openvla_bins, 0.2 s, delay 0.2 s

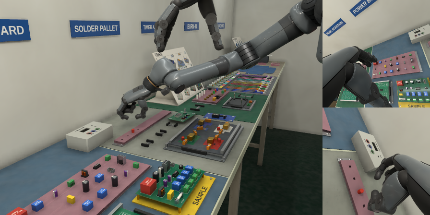R -111 41 1004, -12 88 46, -98 -5 -17, 13, tips 18 26 108, 26 67 109, 6 44 75, -13 40 67. L 59 -131 552, 1 96 30, 100 0 -2, 96, tips 17 13 122, 29 -106 123, 6 -107 125, -18 -107 121. Base. Camera 401, -1 -96 -30

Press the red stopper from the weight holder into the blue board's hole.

128 125 127 119 129 123 33 128 128 128 128 128 128 128 128 128 128 128 128 128 128 128 128 128 128 255 128 128 128 128 128 128 128 128 128 128 128 128 128 128 128
